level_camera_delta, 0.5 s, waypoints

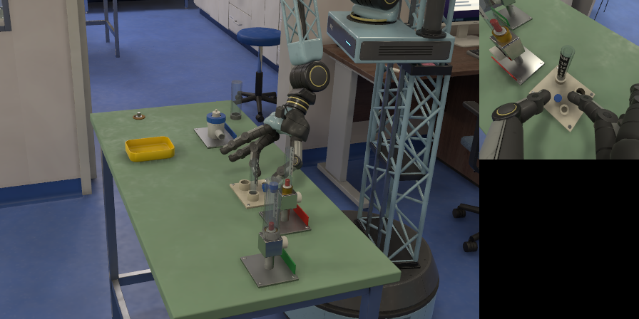R 94 732 1481, -38 75 -53, -85 -5 53, 31, tips 0 -28 176, 30 124 157, 0 26 178, -30 125 157. Camera 791, 1 43 90, 100 -3 0

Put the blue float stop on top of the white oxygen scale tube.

R499523499500500500501t500501500i500500500m500498500r500499500
